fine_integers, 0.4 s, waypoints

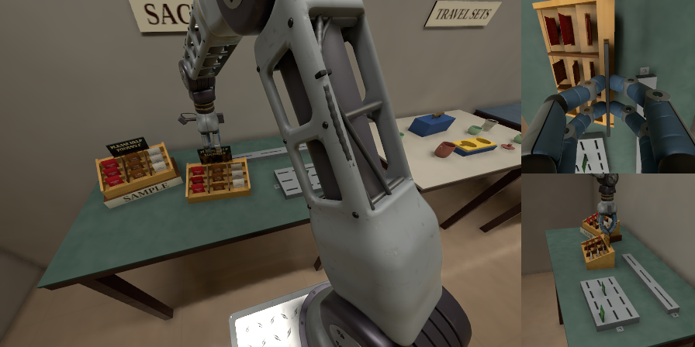R 877 189 152, 1 -1 -100, 100 -9 1, 0, tips 19 -8 146, 18 7 146, -18 7 146, -18 -8 146. Camera 306 168 527, 71 -20 -68, -27 -96 0
87685,18877,15212,23080,21116,88,0,1862,-782,14592,1842,712,14607,-1842,686,14591,-1842,-814,14570

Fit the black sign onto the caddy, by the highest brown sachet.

87705,18845,14590,22927,20972,604,0,1861,623,13892,1842,-1477,13453,-1842,-1482,13399,-1842,1190,13493
